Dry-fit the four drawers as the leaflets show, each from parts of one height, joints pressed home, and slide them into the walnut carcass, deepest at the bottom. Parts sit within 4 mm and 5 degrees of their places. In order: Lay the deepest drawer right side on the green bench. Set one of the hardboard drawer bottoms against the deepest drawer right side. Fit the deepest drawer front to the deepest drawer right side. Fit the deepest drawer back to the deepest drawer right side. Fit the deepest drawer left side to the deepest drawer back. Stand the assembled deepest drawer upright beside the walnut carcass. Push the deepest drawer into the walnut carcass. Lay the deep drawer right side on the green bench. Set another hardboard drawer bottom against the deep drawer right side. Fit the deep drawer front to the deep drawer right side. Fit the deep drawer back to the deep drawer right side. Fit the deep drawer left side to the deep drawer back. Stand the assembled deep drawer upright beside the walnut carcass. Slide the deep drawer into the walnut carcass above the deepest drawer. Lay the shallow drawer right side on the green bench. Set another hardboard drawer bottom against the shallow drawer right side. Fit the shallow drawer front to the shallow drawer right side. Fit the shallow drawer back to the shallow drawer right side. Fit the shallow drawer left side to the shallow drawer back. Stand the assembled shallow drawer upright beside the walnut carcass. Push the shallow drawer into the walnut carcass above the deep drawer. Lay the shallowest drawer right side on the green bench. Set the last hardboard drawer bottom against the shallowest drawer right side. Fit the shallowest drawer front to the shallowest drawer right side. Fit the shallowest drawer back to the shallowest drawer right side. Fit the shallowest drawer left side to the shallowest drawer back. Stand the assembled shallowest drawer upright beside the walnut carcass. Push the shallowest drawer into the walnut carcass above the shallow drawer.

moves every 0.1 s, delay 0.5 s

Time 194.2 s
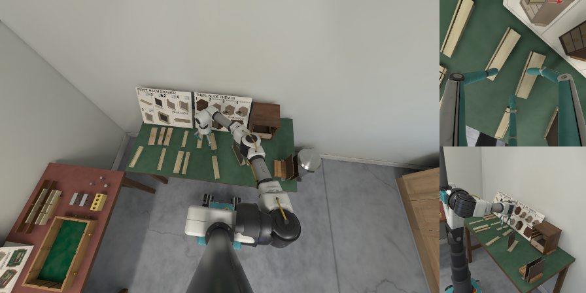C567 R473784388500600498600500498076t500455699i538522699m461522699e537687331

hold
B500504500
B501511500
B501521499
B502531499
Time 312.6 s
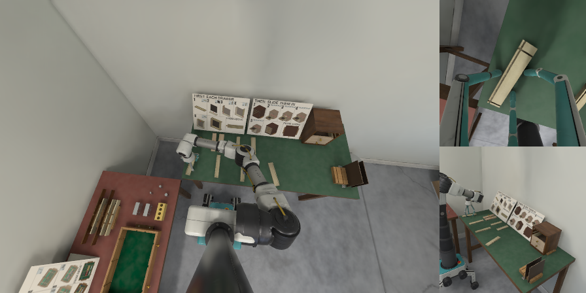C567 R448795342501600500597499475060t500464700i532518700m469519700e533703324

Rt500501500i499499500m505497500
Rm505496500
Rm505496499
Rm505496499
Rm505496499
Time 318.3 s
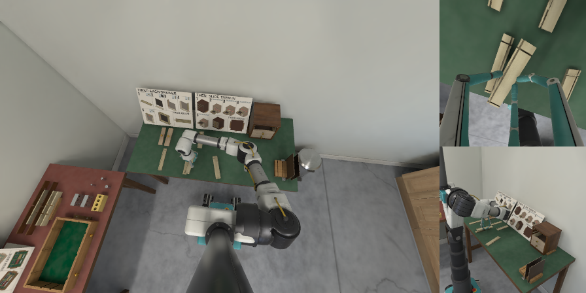C567 R452784343500600500597500478028t500468699i511510696m492510696e539698327

R568498514499487499500
R567500514499487499500
R566502513500487499500
R566503514500487500500
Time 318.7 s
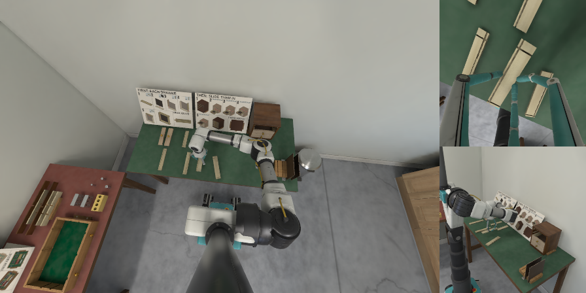C567 R472783347500600501600500491028t500468699i511510696m492510696e559695329

R566504514500487500500
R566506514500487499500
R566508513500487499500
R565509513499487499500
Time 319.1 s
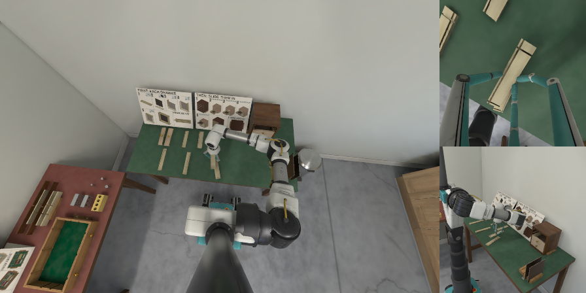C567 R495783352500600500600500507028t500468699i511510696m492510696e578692326

R563509513500488500500
R552512511500490500500
R539515508500492500500
R522517504
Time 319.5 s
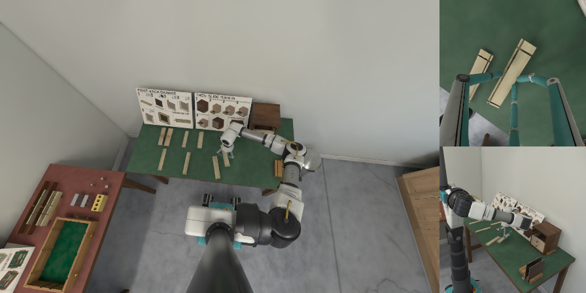C567 R518786358500600500598500522028t500468699i511510696m492510696e595689320

R510516502
R502511500
hold
hold
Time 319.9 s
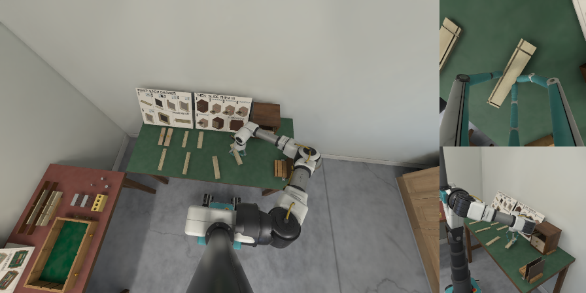C567 R536790362500600500594500534028t500468699i511510696m492510696e605687314

hold
hold
Rt500513497i500494499m500494499
Rt500501500i500500501m500500501
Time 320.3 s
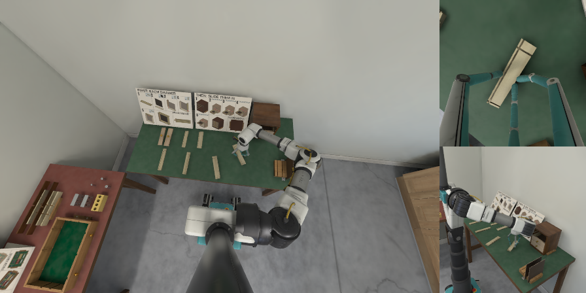C567 R539794362500600500593500536028t500468699i511510696m492510696e605689313

Rt500499500i501500500m499500500
Rt500498500i502500500m498500500
Rt500499500i503500500m497500500
Rt500498500i503501500m496501500
Rt500493500i513505501m486505501
Rt500493500i515506502m483506502
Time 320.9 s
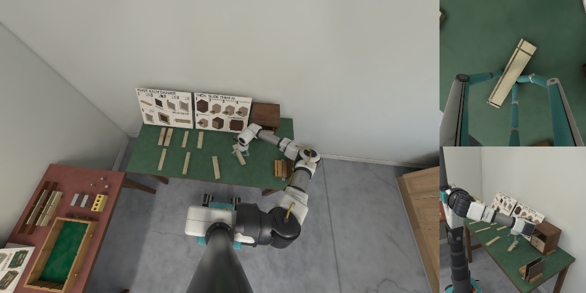C567 R539794362500600500593500536030t500466699i511512697m492512697e605689313

Rt500497500i513504502m486504502
Rt500502500m492502501
Rt500504500i503501501
Rt500504500i502501501
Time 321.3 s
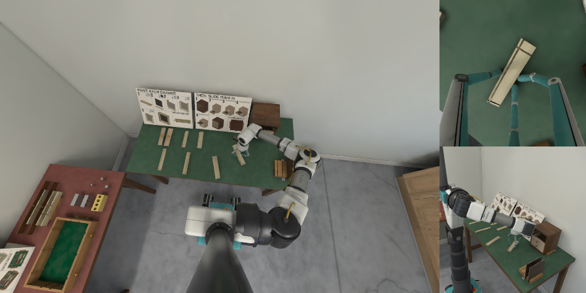C567 R539794362500600500593500536041t500462699i517513697m485514697e605689313

R499495499t500504500
R499488499501500500500i501500500
R499482500m499500501
R499478500
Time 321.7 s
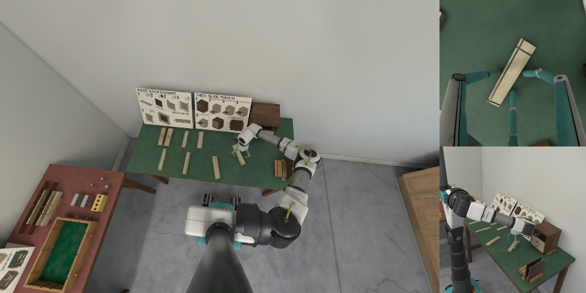C567 R539794362500600500593500536060t500460699i529518699m470518699e605689313

R499481500
R499487499
hold
hold
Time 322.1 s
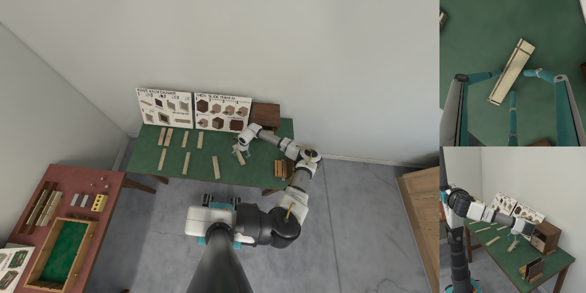C567 R539792362500600500593500536059t500464699i531518700m469518699e606688313

hold
hold
R511493495500502500500t500505500i495497500m505497500
R525487490500504500500t500511500i490494500m510494500
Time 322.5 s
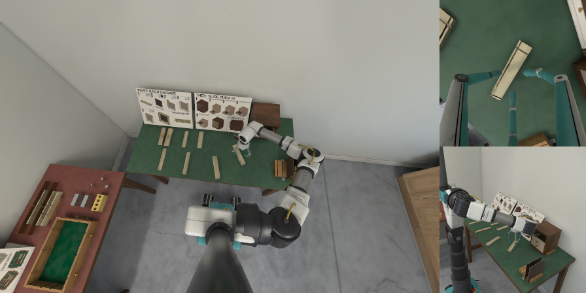C567 R539787362500600501593500536059t500464699i531518699m469518700e607686313

R540478484500506500500t500512500i490494500m511493500
R548473481500508500500t500506500i495497500m505497500
R551468479500509500500t500505499i493496498m508495498
R551465479499509500500t500502500i498499500m503498500
R550462480499509500500t500502499i497498499m503498499
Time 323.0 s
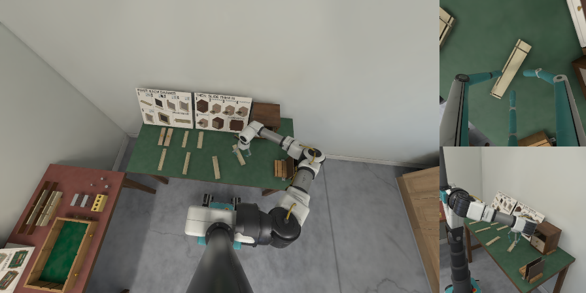C567 R542785361500600500594500534047t500470699i526515700m474515700e611684310

R549461481499508500500t500509498i489494497m511494497
R548460480499508500500t500500501i499500500m501499500
R548459481500508499500t500506499i493496499m508496498
R548459481500508499500t500497501i505503502m494504502
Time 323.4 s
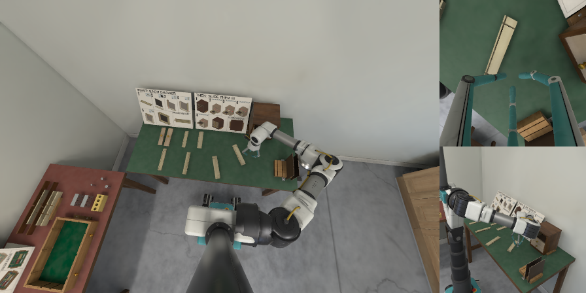C567 R559776355500600501597500525028t500479699i518510698m484509699e624678299

R549461480499508499500i504502502
R551463480499509500500
R553467479499509500500
R555475478499510500500
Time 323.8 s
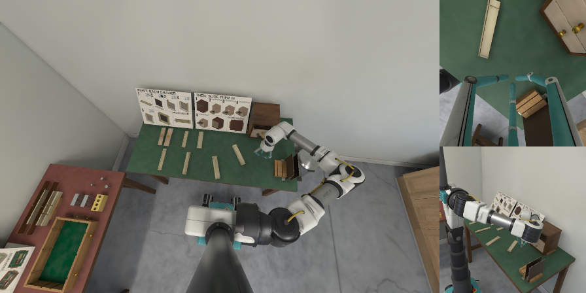C567 R576763349500600501599500515017t500483699i513508698m489506698e634670285

R556483477500510500500
R557497477499510499500
R555508478500509499500
R547515481500508500500
